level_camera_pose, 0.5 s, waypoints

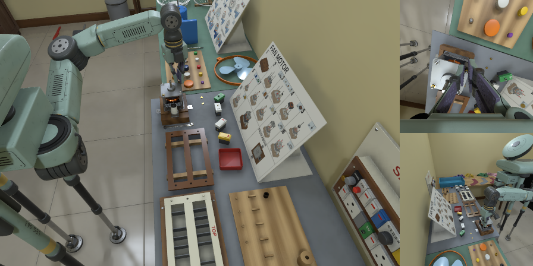R -111 637 855, 0 100 0, 91 0 42, 7. Base. Camera 770, -3 75 66, 100 4 0
R472659464500600500591500542007 B500500500

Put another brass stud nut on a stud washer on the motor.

R474660463500600501573500432005
